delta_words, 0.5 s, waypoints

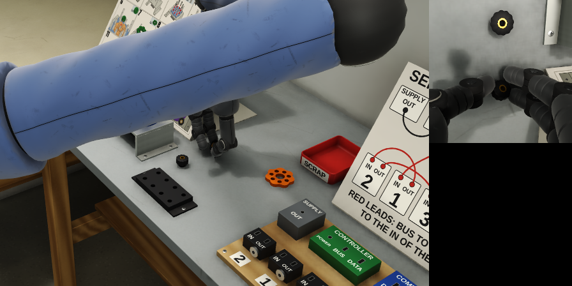R 38 800 1171, -3 99 13, -51 -12 85, 13, tips 0 -18 176, 15 13 176, -15 21 178. Camera 832, 3 56 83, 100 -5 0

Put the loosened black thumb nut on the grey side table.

R right 4 up 2 near 8 cw 4 tipleft 15 close 12t500507498i500500500m500490497
